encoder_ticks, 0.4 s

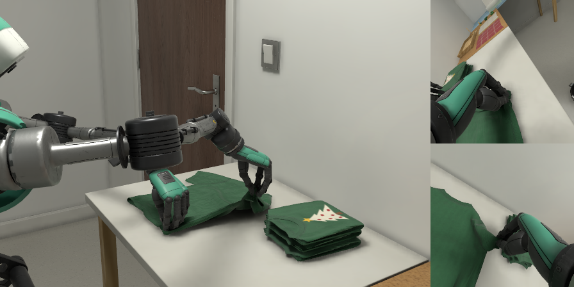R joints 110 30 -106 76 60 -64 71, 700 -162 87, 5 -6 -100, 97 -25 7, 0, tips 15 40 124, 21 51 126, 4 49 125, -13 47 122, -27 49 109. L joints 77 23 -76 95 80 -56 -17, 472 -107 21, 0 -7 -100, -13 99 -7, 0, tips 15 -39 125, 22 -49 125, 5 -49 126, -13 -47 122, -28 -49 109. Torso joints 184. Base. Camera -24 -1119 593, 51 81 -30, 85 -53 1
3297,2392,841,2915,2730,1315,2852,0,15,40,124,21,51,126,4,49,125,-13,47,122,-27,49,109,2928,2304,1182,3124,2956,1411,1852,0,15,-39,125,22,-49,125,5,-49,126,-13,-47,122,-28,-49,109,184,0,0,2048

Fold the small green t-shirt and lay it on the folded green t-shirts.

3300,2378,849,2918,2726,1322,2829,0,20,73,106,19,30,116,5,40,119,-13,47,122,-28,49,109,2909,2333,1204,3148,2976,1439,1822,0,19,-75,105,19,-29,116,5,-37,119,-12,-48,122,-28,-49,109,184,0,0,2048
